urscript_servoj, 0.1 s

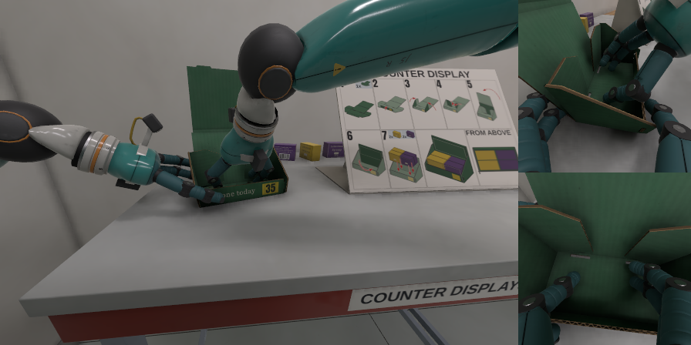R joints 105 33 -86 103 -132 62 -22, 530 98 22, 53 32 -78, 60 -80 8, 66, tips 0 -42 146, 12 41 146, -12 42 146. L joints 27 55 -12 121 -109 43 -110, 498 156 29, 55 -70 -46, -80 -59 -6, 110, tips 0 64 147, 12 -71 145, -12 -55 148. Torso joints 431. Base. Head 7 19. Camera 194 11 159, 94 11 -32, 12 -99 0
servoj([1.8264, 0.5735, -1.5059, 1.7897, -2.3077, 1.0894, -0.3889]) # right
rq_move(121) # right
set_thumb([0.000, -0.042, 0.146]) # right
set_index([0.012, 0.041, 0.146]) # right
set_middle([-0.012, 0.042, 0.146]) # right
servoj([0.4670, 0.9607, -0.2103, 2.1169, -1.8944, 0.7526, -1.9233]) # left
rq_move(32) # left
set_thumb([0.000, 0.064, 0.147]) # left
set_index([0.012, -0.071, 0.145]) # left
set_middle([-0.012, -0.055, 0.148]) # left
set_torso([0.431])
set_base([0.000, 0.000, 0.0000])
set_head([0.1204, 0.3283])

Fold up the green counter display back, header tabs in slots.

servoj([1.8137, 0.5521, -1.5256, 1.7609, -2.3165, 1.0905, -0.3906]) # right
rq_move(127) # right
set_thumb([0.000, -0.042, 0.147]) # right
set_middle([-0.012, 0.035, 0.147]) # right
servoj([0.4722, 0.9612, -0.2133, 2.1165, -1.8888, 0.7573, -1.9226]) # left
rq_move(110) # left
set_thumb([0.000, 0.047, 0.151]) # left
set_index([0.012, -0.053, 0.152]) # left
set_middle([-0.012, -0.028, 0.145]) # left
set_torso([0.429])
set_base([0.000, 0.000, -0.0003])
